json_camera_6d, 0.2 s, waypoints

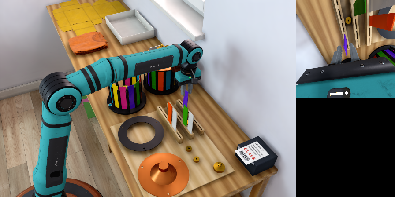R 177 -31 1380, 2 73 68, -91 30 -29, 24. Camera 1072, -3 -73 -68
{"arm": {"position": [0.177, -0.031, 1.380], "rotation": [0.419, 0.612, -0.671, -0.908, 0.300, -0.294], "gripper": 0.024}}

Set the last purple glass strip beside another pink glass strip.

{"arm": {"position": [0.178, -0.031, 1.380], "rotation": [0.419, 0.612, -0.671, -0.908, 0.300, -0.294], "gripper": 0.001}}
